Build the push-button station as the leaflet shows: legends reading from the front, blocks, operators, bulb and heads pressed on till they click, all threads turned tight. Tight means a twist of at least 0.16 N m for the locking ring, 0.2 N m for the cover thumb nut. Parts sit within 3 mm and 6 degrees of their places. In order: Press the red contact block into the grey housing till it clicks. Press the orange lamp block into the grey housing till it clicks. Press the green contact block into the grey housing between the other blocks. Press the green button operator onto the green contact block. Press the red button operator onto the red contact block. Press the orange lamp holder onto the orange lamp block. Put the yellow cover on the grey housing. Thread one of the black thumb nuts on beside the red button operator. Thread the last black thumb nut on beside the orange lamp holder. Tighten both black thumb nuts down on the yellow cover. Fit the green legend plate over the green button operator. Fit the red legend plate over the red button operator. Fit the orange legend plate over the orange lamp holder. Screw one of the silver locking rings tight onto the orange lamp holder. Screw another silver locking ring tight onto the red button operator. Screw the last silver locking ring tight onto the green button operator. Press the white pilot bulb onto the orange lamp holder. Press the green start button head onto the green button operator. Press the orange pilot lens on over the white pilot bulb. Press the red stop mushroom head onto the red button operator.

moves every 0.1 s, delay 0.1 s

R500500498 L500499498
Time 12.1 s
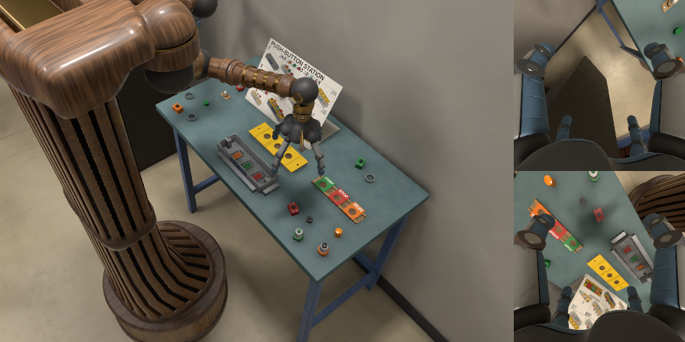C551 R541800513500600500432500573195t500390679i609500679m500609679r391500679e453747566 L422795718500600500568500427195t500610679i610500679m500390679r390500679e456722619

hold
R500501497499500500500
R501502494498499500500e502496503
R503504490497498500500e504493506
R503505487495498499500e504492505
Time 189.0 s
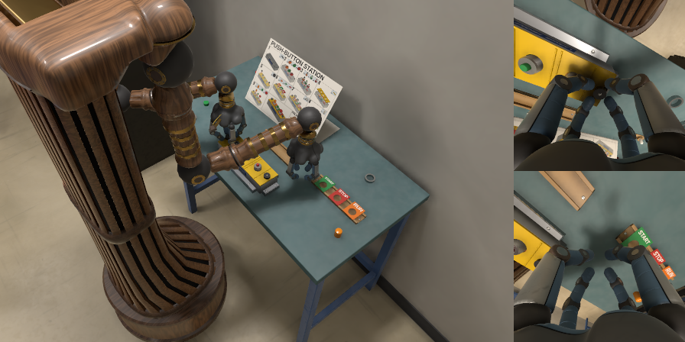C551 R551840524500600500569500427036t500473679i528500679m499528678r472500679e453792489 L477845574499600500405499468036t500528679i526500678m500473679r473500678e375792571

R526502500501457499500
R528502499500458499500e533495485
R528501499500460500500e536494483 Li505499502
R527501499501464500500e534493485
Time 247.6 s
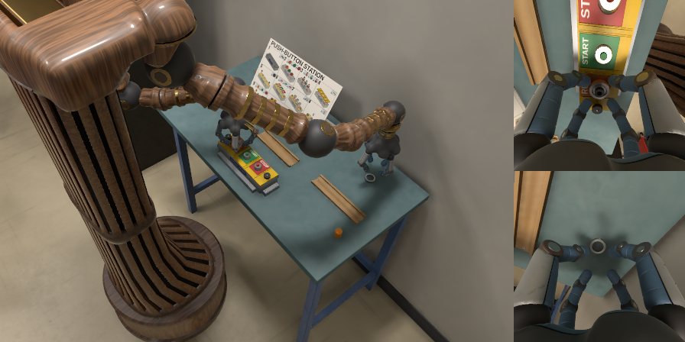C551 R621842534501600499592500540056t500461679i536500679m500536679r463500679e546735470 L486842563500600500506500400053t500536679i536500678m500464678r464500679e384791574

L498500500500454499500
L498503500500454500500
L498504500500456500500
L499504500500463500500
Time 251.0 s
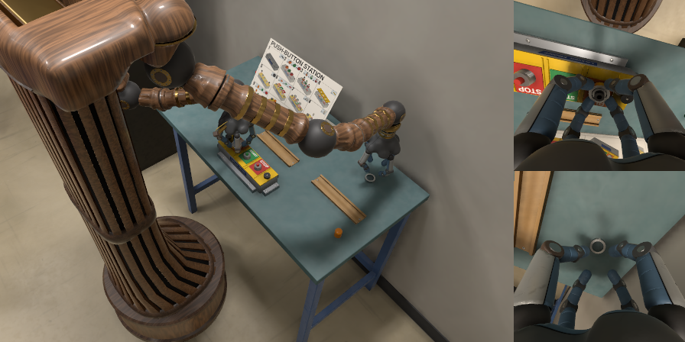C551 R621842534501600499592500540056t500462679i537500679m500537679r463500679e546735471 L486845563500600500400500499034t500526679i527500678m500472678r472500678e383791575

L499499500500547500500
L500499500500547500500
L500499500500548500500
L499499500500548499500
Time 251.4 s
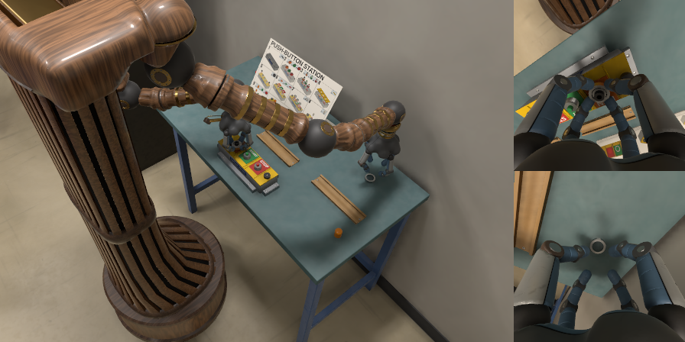C551 R621842534501600499592500540056t500462679i537500679m500537679r463500679e546735471 L486845563500600500425500567034t500526679i527500678m500472678r473500678e383791575

L499499500500547499500
L499499500500547500500
L499499500500548500500e504499508
L499499500499548499500
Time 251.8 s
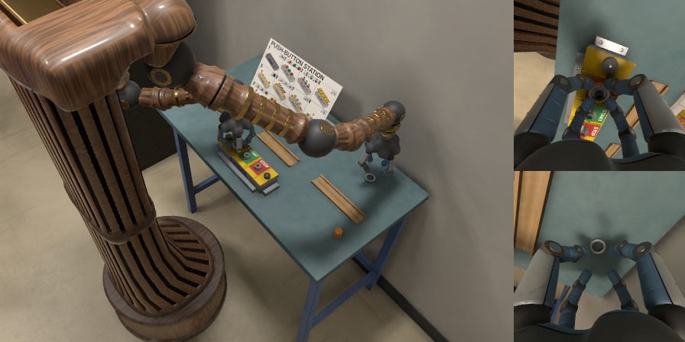C551 R621842534501600499592500540056t500462679i537500679m500537679r463500679e546735471 L486845563500600500490500599034t500526679i527500678m500472678r473500678e383791576

L499499500499547500500
L498499499500547500500
L498499500500547500500
L498499500500548500500
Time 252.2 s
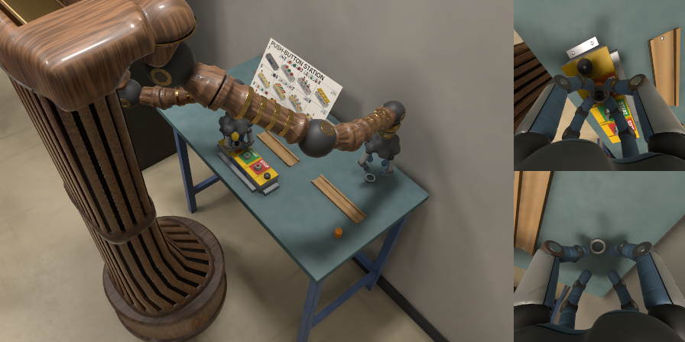C551 R621842534501600499592500540056t500462679i537500679m500537679r463500679e546735471 L486845563500600500559500580034t500526678i527500678m500472678r473500678e384791577

L498499500499546500500
L498499500499539500500
L498499500500529500500
L498499500500516500500
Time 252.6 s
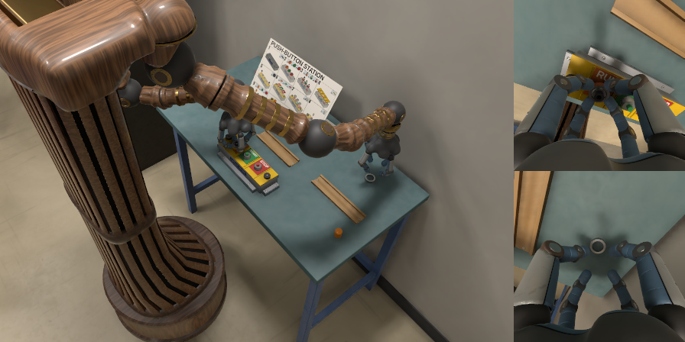C551 R622842534501600499592500540056t500462679i537500679m500537679r463500679e546735470 L486845563500600500597500525034t500526678i527499678m500472678r473500678e383791578

hold
hold
L498499500500499500500t500492496i490501495m500510496r510499495
Lt500497499i497500499m500503499r504500499
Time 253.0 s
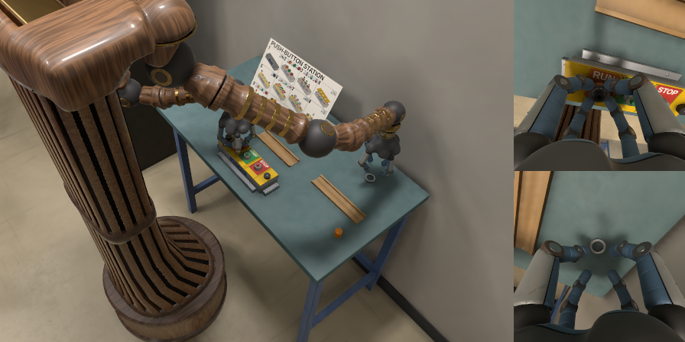C551 R622842534501600499592500540056t500462679i537500679m500537679r463500679e546735470 L486845563500600500599500511034t500526678i527499678m500472678r473500678e383791578

L498497500500498501500t500501500i501500500m500499500r499500500
L498496500500496501500t500501500i501500500m500499500r499500500
L498493500500490500500t500502499i502500499m500498499r498500499
L498491500500483500500t500502499i502500499m500498499r498500499
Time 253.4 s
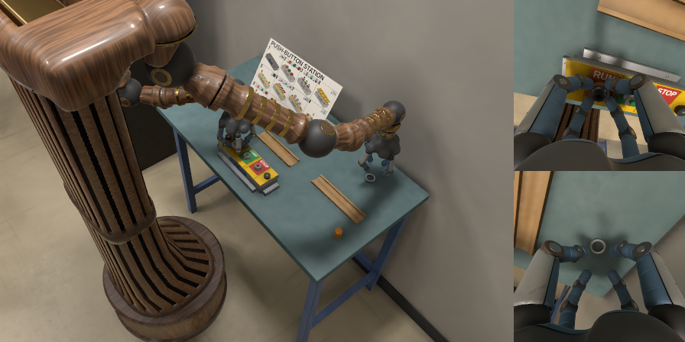C551 R621842534501600499592500540056t500462679i537500679m500537679r463500679e546735470 L486844563499600500599501515038t500528679i529500679m500470679r471500679e384791578

L498494500500470500500t500506500i506500500m500494500r494500500
L499498501500459500500t500507501i507500501
L499500500500454500500m500496501
L498500500500453500500t500503500r498500500
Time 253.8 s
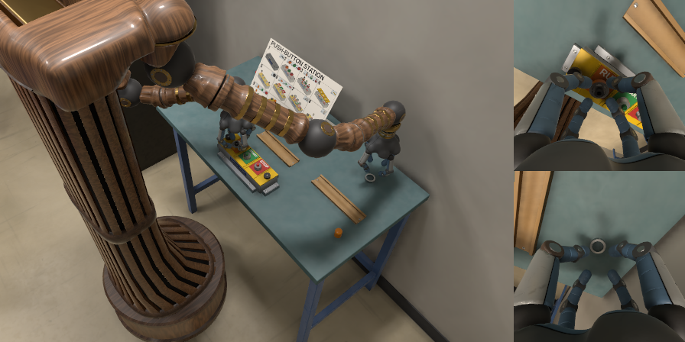C551 R621842534501600499592500540056t500462679i537500679m500537679r463500679e546735470 L486842563500600500583500556048t500533679i533500678m500466678r466500679e384791578

L498499500500454500500
L499499500500454500500r499500500
L499499501500453500500
L498500500500453500500
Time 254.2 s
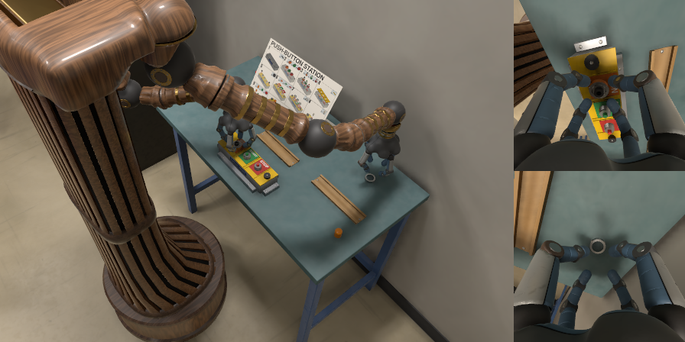C551 R621842534501600499592500540056t500462679i537500679m500537679r463500679e546735470 L486842563500600500525500597052t500536679i536500679m500464679r464500679e384791577

L498500500500454500500
L499499500500454500500
L499499500500454500500
L499499500500454500500
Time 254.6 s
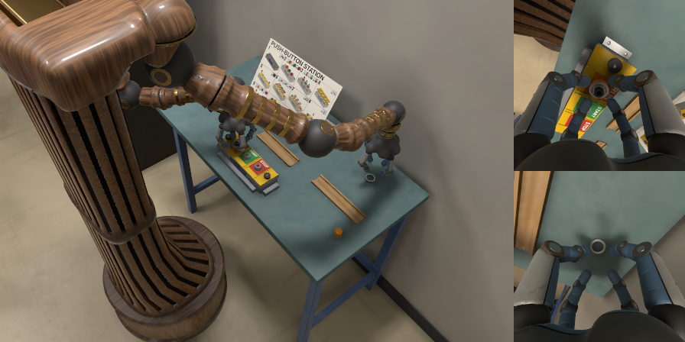C551 R621842534501600499592500540056t500462679i537500679m500537679r463500679e546735470 L486842563500600500454500589052t500536679i536500679m500464679r464500679e383791576

L498500500500453500500
L498500500500453500500
L498499500500454500500
L499499500500454500500
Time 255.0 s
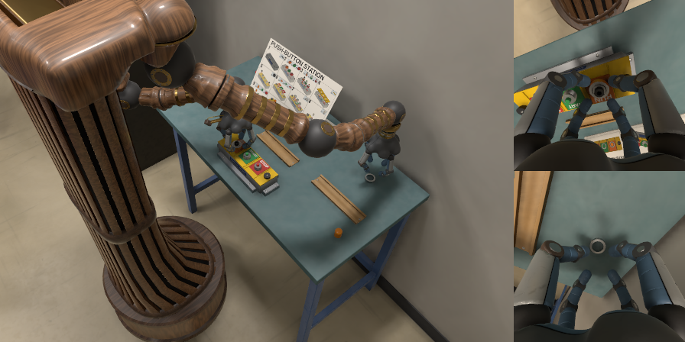C551 R621842534501600499592500540056t500462679i537500679m500537679r463500679e546735471 L486842563500600500407500536052t500536679i536500679m500464679r464500679e383791575

L499499500500454500500
L498499501500454500500
L498499501500453500500
L498500500500453500500
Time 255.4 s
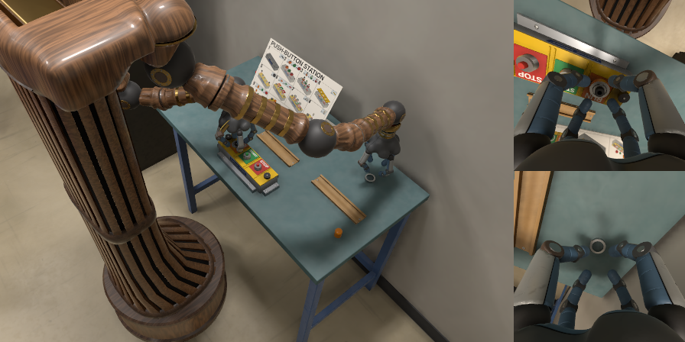C551 R621842534501600499592500540056t500462679i537500679m500537679r463500679e546735471 L486842563500600500406500465052t500536679i536500679m500464679r464500679e384791574

L499500500500454500500
L499499500500454499500
L498499500500454499500
L498500499500454500500
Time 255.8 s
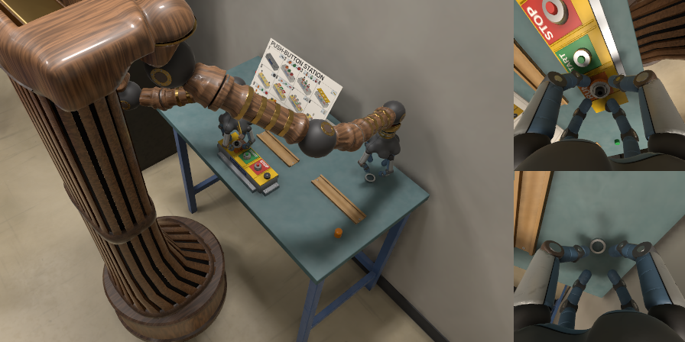C551 R621842534501600499592500540056t500462679i537500679m500537679r463500679e546735471 L486842563500600500453500412052t500536679i536500679m500464679r464500679e384791574

L498500500500453500500
L499499500500453500500
L499499500500454500500
L498500501500454500500
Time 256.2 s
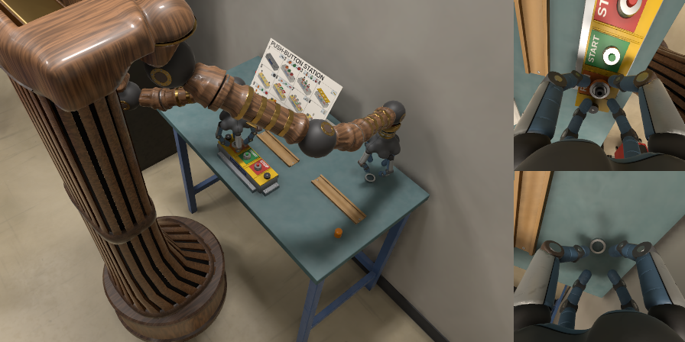C551 R621842534501600499592500540056t500462679i537500679m500537679r463500679e546735471 L486842563499600500524500403052t500536679i536500679m500464679r464500679e384791574

L498502500500454499500
L498504500500455499500
L498505500500463500500
L499504499500473500500
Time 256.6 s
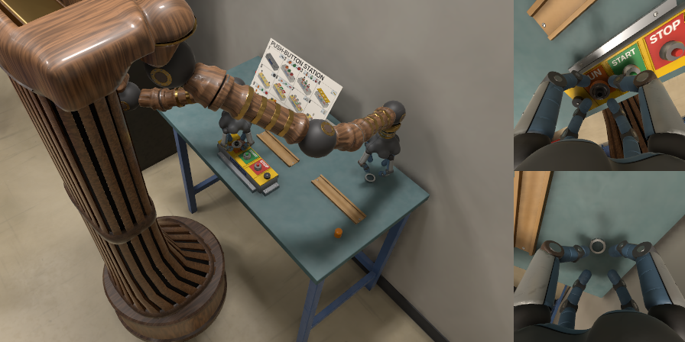C551 R621842534501600499592500540056t500462679i537500679m500537679r463500679e546735470 L486843563500600500582500442052t500536679i536500679m500464679r464500679e383791573

L499502500500486500500
L499500500500496500500
hold
hold
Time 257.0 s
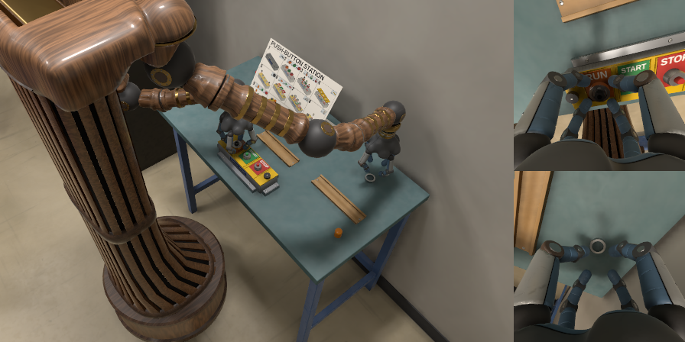C551 R622842534501600499592500540056t500462679i537500679m500537679r463500679e546735471 L486844563499600500594500465052t500536679i536500679m500464679r464500679e383791573

L498500501500501500500t500497500i496500500m500503500r503500500
L497500501500502500500t500495500i495500500m500505500r505500500
L498499500500502499500i495500500
L498499500500504499500t500495500i495500500m500505500r505500500
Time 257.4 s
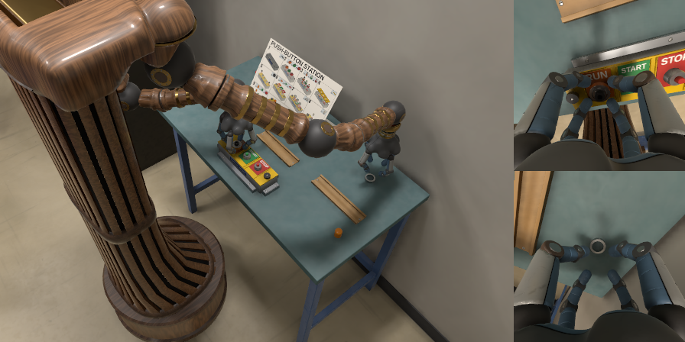C551 R621842534501600499592500540056t500462679i537500679m500537679r463500679e546735470 L486844563499600500593501464048t500534679i533500679m500466679r466500679e383791573

L498499500500510500500t500495500i495500500m500505500r505500500
L499499500500517500500t500495500i495500500m500505500r505500500
L499500500500529500500t500501500i494500500m500505500r505500500
L498500500500540500500t500499499i498501499m500502499r502500499
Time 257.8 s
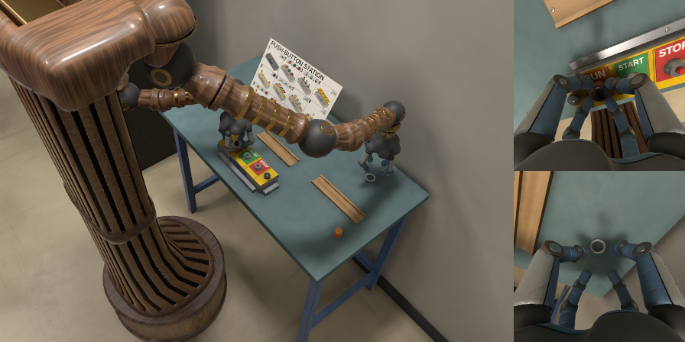C551 R621842534501600499592500540056t500462679i537500679m500537679r463500679e546735471 L486844563500600500587500450037t500529679i528499679m500472679r471500679e383791573

L498500500500545500500t500494497i493501496m501507496r508500496
L499500500500546500500t500489496i488501494m501511494r513499494
L499500500500545500500t500488495i485500492m501514493r515498492
L498499500500545500500r515499493
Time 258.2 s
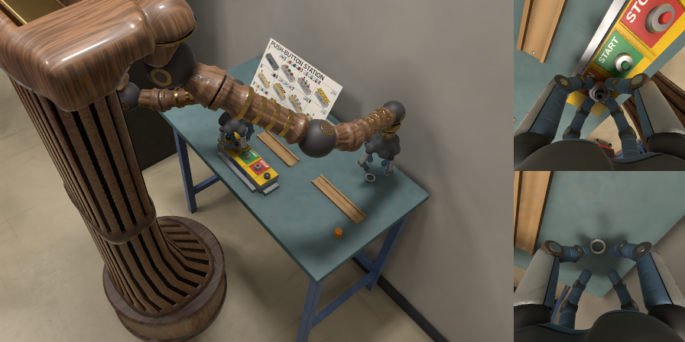C551 R621842534501600499592500540056t500462679i537500679m500537679r463500679e546735471 L486844563500600500537500407035t500528679i527500679m500473678r472501679e383791573

L498499501500545500500t500490495i485501493
L498499501500545500500
L498499500500545500500
L498499500500545500500e503499506
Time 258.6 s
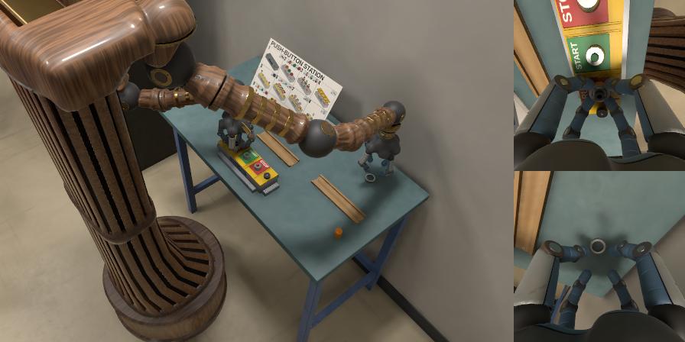C551 R622842534501600499592500540056t500462679i537500679m500537679r463500679e546735470 L486845563500600500469500405034t500527679i527499679m500473678r473500678e383791573

L499499500500545500500
L499499501500547500500
L498499500500546500500
L498499500500545500500
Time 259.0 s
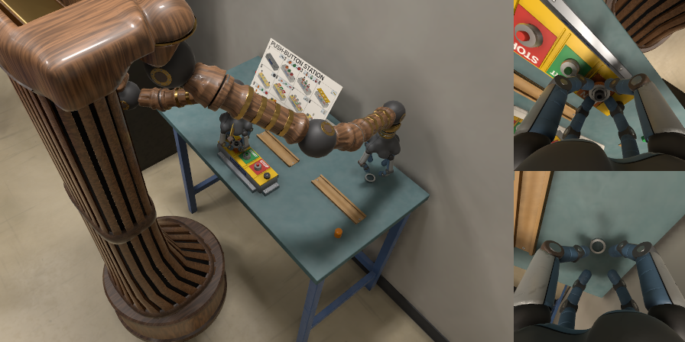C551 R621842534501600499592500540056t500462679i537500679m500537679r463500679e546735471 L486845563500600500415500448034t500527678i527499679m500473678r473500678e383791574

L499499501500545500500
L499499501500545500500
L498499500500545500500
L499499500500546500500
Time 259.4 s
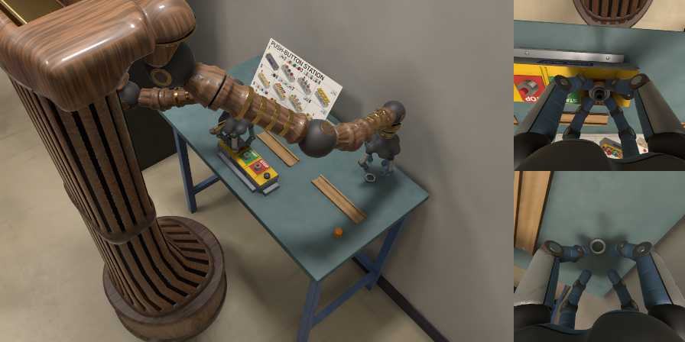C551 R621842534501600499592500540056t500462679i537500679m500537679r463500679e546735471 L486845563500600500401500515034t500527678i527499679m500473678r473500678e383791574

L499499501500547500500
L498499501500547499500
L498499500500547499500
L499499500501548500500
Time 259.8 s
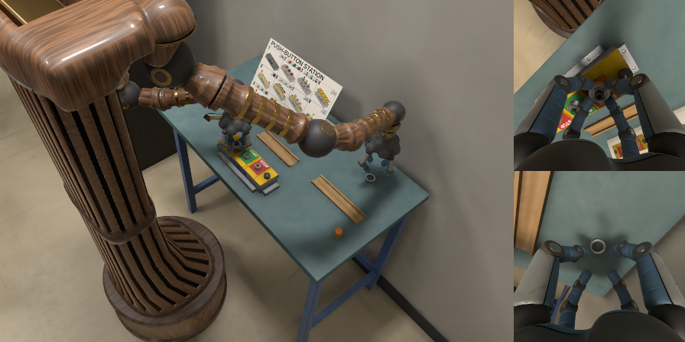C551 R621842534501600499592500540056t500462679i537500679m500537679r463500679e546735471 L486845563500600499436501577034t500527678i527499679m500473678r473500678e383791575

L499499500501548500500
L499499501500547500500
L499500501500547500500t500493497i489509495m500509496r510498496
L498500501500548499500t500492496i488510494m500511494r512498494
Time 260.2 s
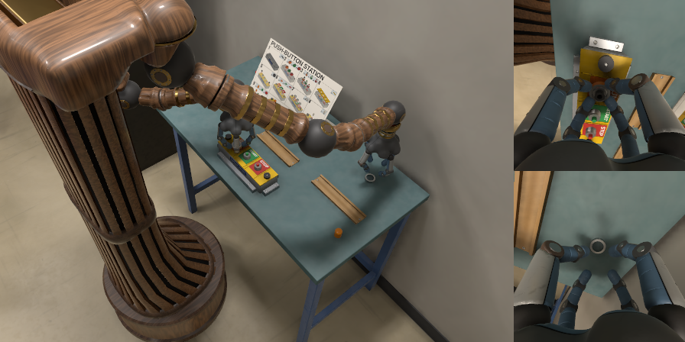C551 R621842534501600499592500540056t500462679i537500679m500537679r463500679e546735471 L486845563499600500504500600034t500527678i526494679m500473678r473501679e383791575

L498500501500548499500t500491496i486510493m500513494r513498494
L499500501500548500500t500490495m500514493r514498493
L499500500500548500500
L499500500500547500500i486508493e504500508
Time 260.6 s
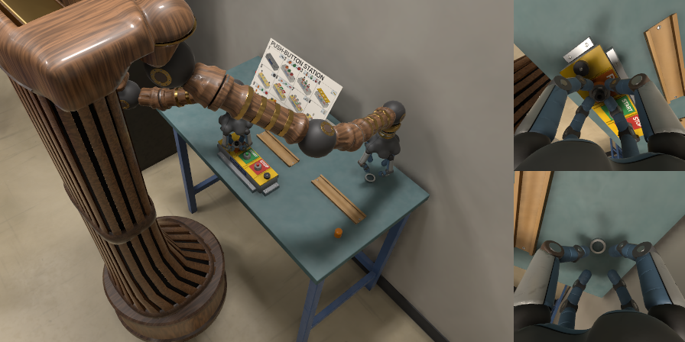C551 R621842534501600499592500540056t500462679i537500679m500537679r463500679e546735471 L486845563500600500571500571035t500527678i526498678m500473678r473500679e383791576

L499500500500540500500
L499500500499531500500
L499499500499519500500
hold
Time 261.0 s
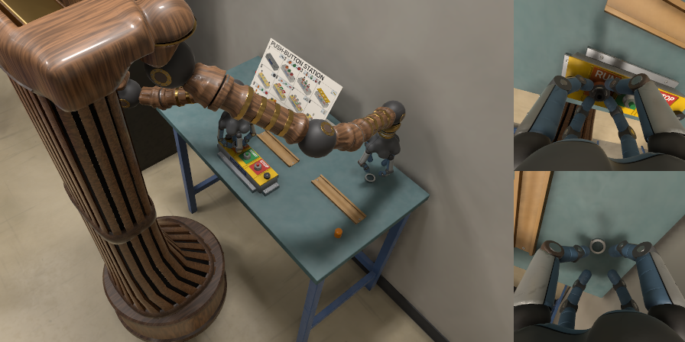C551 R621842534501600499592500540056t500462679i537500679m500537679r463500679e546735471 L486845563500600500599500517034t500527678i526498678m500473678r473500678e383791577

hold
L498499500500499500500t500492496i488507494m499512494r512498494
Lt500497499i495503498m500505498r505499498
L499498500500498500500t500501500i500499500m500499500r499500500
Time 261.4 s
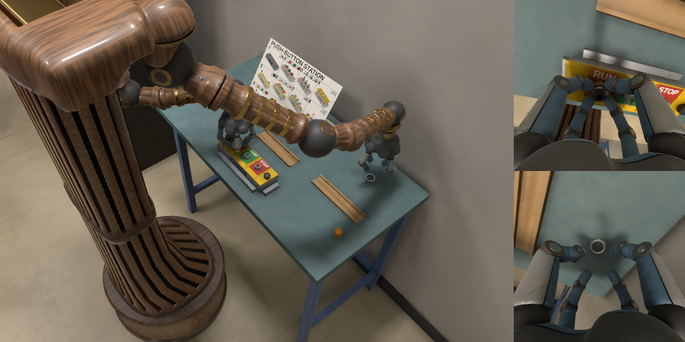C551 R621842534501600499592500540056t500462679i537500679m500537679r463500679e546735470 L486845563500600500599500512035t500528678i527498678m500473678r473500678e383791577

L499496500500496500500i501500500
L499493500500490500500t500501500i501500500m500498500r498500500
L498492500500483500500t500502499i502500499m500498499r498500499
L498495500500470500500t500505500i505500500m500495500r495500500
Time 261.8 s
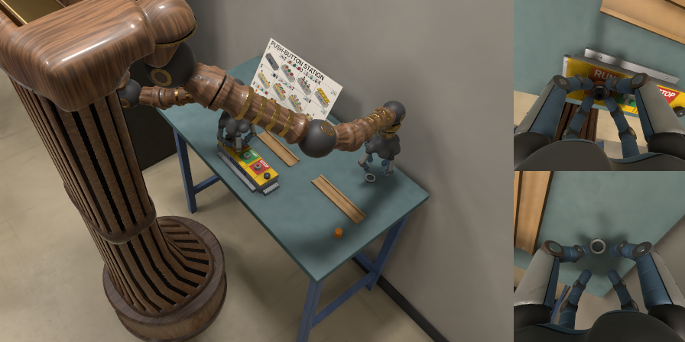C551 R621842534501600499592500540056t500462679i537500679m500537679r463500679e546735470 L486843563500600500598500520038t500529679i528498679m501471679r471500679e383791577

L498498500499458500500t500506500i507501500m500493500r494500500
L498500500500454500500
L498500499500454500500t500503500i504502500r497500500
L499499500500453500500
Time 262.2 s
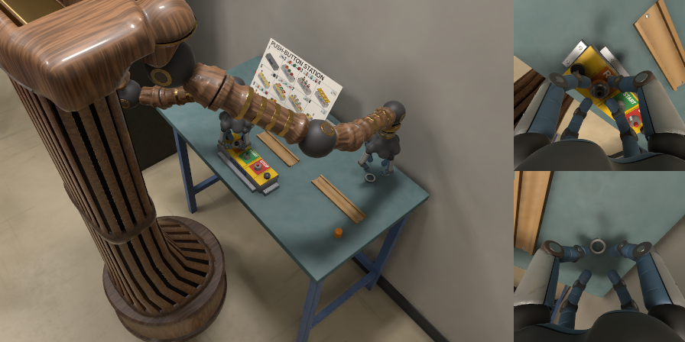C551 R621842534501600499592500540056t500462679i537500679m500537679r463500679e546735470 L486842563500600500571500570050t500535679i534499679m501466678r466499679e383791576

L499499500500453500500
L499500501500453500500
L498500500500454500500
L498499500500454500500m499500500
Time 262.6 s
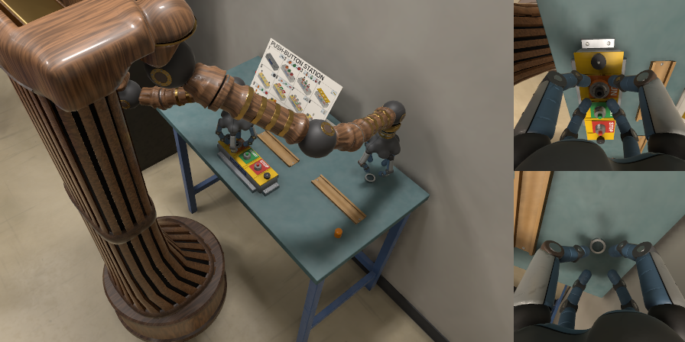C551 R621842534501600499592500540056t500462679i537500679m500537679r463500679e546735470 L486842563500600500506500600052t500536678i536500679m501464678r464499679e383791576

L498499500500453500500
L499499500500453500500
L499500500500453500500
L498500500500453500500
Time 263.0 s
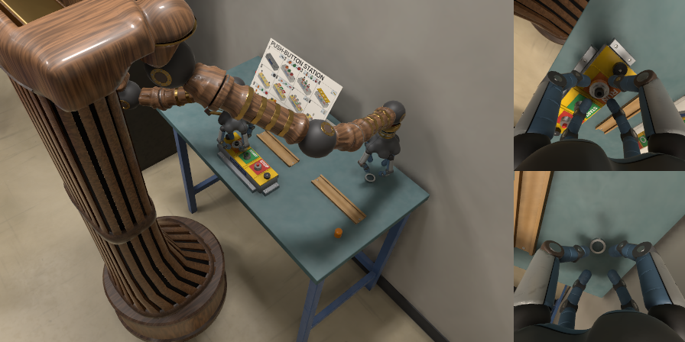C551 R621842534501600499592500540056t500462679i537500679m500537679r463500679e546735470 L486842563500600500438500578052t500536678i536500679m500464678r464499679e383791575

L498501500500454500500
L499503500500454500500
L499505500500459500500
L499505500500467499500
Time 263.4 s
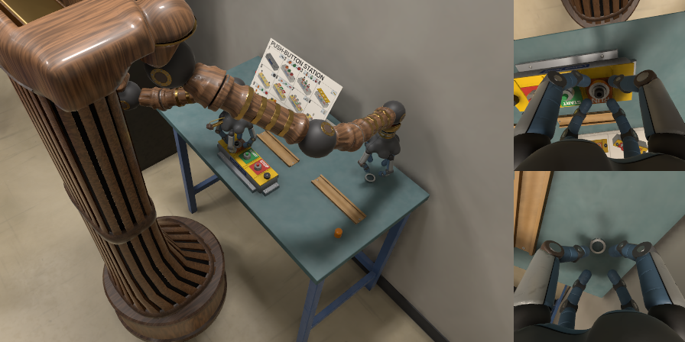C551 R621842534501600499592500540056t500462679i537500679m500537679r463500679e546735470 L486843563500600500402500517052t500536678i536500679m500464678r464499679e383791574

L498503500500479499500
L498501500500492500500
hold
hold
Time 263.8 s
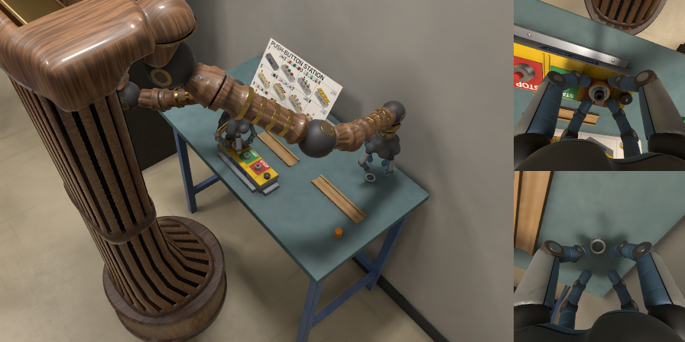C551 R621842534501600499592500540056t500462679i537500679m500537679r463500679e546735470 L486845563500600500401500483052t500536678i536500678m500464678r464499679e383791574

hold
L498499500t500496500i496500500m500504500r504501500
L498499500500501500500
L498499500500503500500t500496500i496500500r504500500
L499499500500504500500t500496500i496500500m500504500r504500500
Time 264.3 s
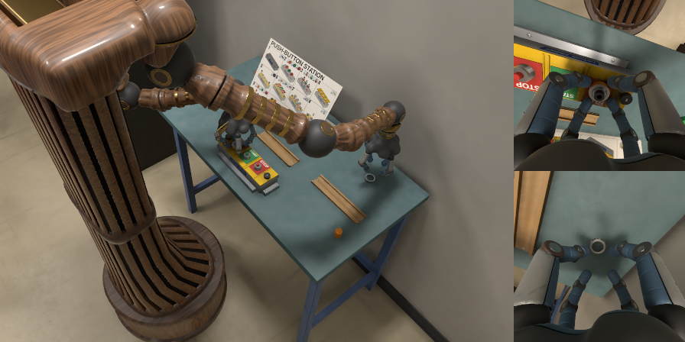C551 R621842534501600499592500540056t500462679i537500679m500537679r463500679e546735470 L486845563500600500401500484047t500533678i533500679m500467679r467500679e383791574

L499500500500509499500t500496500i496500500m500504500r504500500
L498500500500517499500t500496500i496500500m500504500r504500500
L498499500500529500500t500496500i496500500m500504500r505500500
L499500501500539500500t500501500i496500500m501500500r499500500
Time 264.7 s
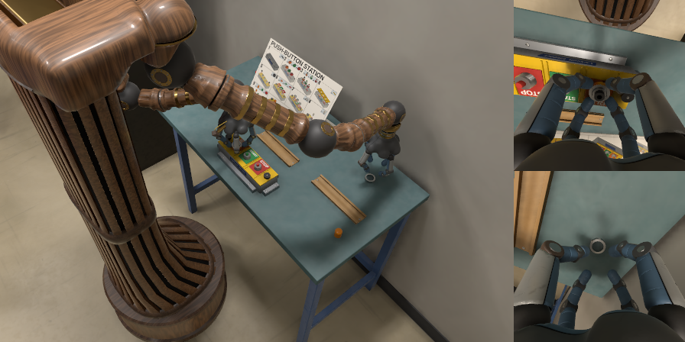C551 R621842534501600499592500540056t500462679i537500679m500537679r463500679e546735470 L486845563500600500400500500039t500529679i529500679m500470679r471500679e382791574

L499500501500543500500t500497498i494500497m501506497r506499497
L499500500500544500500t500491495i487500493m501513493r513499493
L499500500500544500500t500487493i481501490m501519490r519499490
L498499500500544500500t500488494i482501491m501518491r518499491
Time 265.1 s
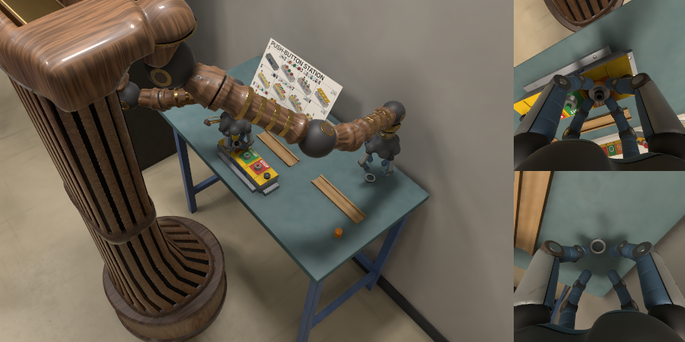C551 R621842534501600499592500540056t500462679i537500679m500537679r463500679e546735470 L486845563500600500420500560037t500528678i528500678m499472678r472501678e383791574

L498499500500544500500m500517492
L498499500500544500500t500489495
L498499500500544499500
L499499500500542499500r517499492e503499506
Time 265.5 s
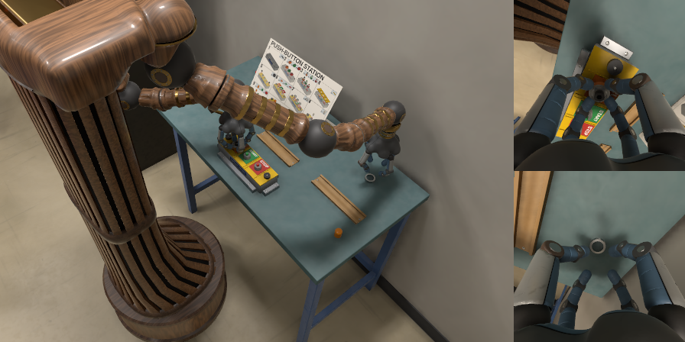C551 R622842534501600499592500540056t500462679i537500679m500537679r463500679e546735470 L486845563499600500476500597035t500527677i527499678m500473678r473500678e383791575

L499499500500534500500
L498499501500526500500
L498499500500522499500
L499499500500521500500i483504492m503517492r517497492
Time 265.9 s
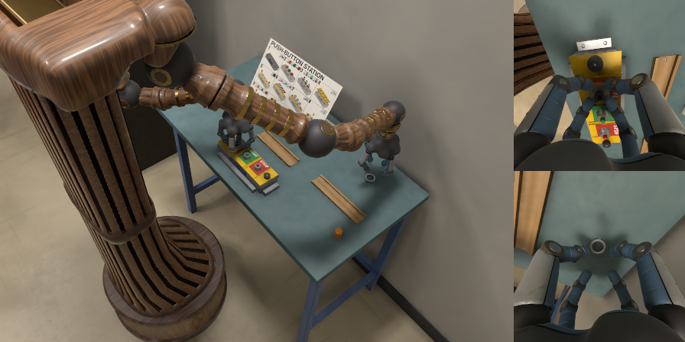C551 R621842534501600499592500540056t500462679i537500679m500537679r463500679e546735470 L486845563500600500529500596035t500527678i527498678m498472678r473502678e383791576

L499499500500521500500
L498499500500521500500i483506492r518495492
L498499500500521500500i483508491m505517492r517493492
L499499500500522500500i483509491m507517492r517491492
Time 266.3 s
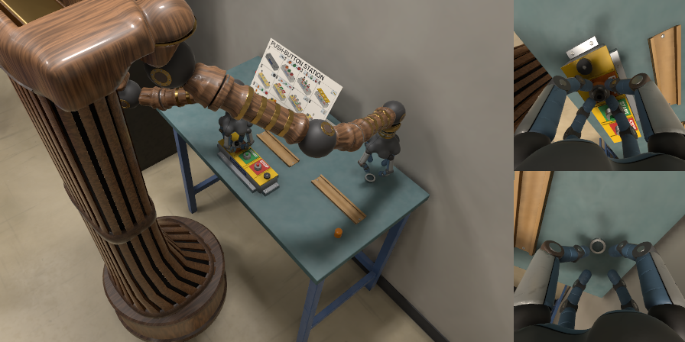C551 R621842534501600499592500540056t500462679i537500679m500537679r463500679e546735470 L486845563500600500557500582035t500527678i527496678m496473678r473504678e383791576

L498499500500522500500
L498499500500521499500i482509491m508517491r517490491
L498499500500516499500
L498499500500510500500
